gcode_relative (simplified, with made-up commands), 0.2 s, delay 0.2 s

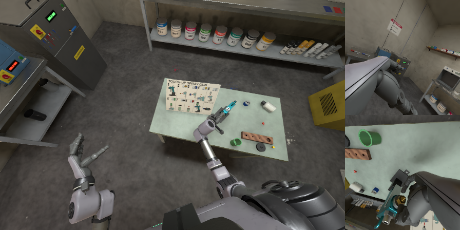R 387 -440 193, 43 -90 -4, -1 4 -100, 17, tips 15 25 108, 23 69 109, 5 43 74, -11 40 66, -27 37 59. L 383 286 451, 78 -52 -36, -61 -77 -22, 96, tips 15 12 123, 26 -105 124, 5 -106 125, -16 -106 122, -40 -102 103. Base. Head -18 69. Camera 213 -17 958, 34 -11 -93, -31 -95 0

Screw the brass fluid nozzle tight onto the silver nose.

T1 G91 G1 X-1.0 Y-0.1 Z-0.4 A-10.0 B20.6 C-1.9 S17.1
